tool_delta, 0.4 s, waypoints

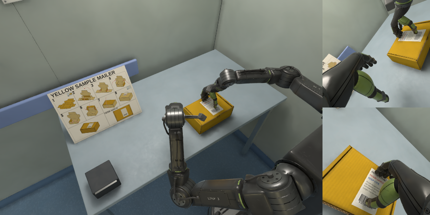R 230 800 726, 10 98 -18, -53 21 82, 72, tips 14 3 124, 21 90 126, 4 89 125, -12 91 122, -28 93 108. L 44 717 551, 1 99 15, -4 15 -99, 91, tips 15 6 125, 21 -100 125, 4 -100 125, -13 -100 121, -28 -97 106. Base. Camera 1687, -4 75 66, 100 5 0

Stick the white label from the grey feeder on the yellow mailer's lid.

R500498506501500500504i500503500m500505501r500500500l500500500 L500499500500500500501t501501500m500500500r500500500l499498499 B500500500
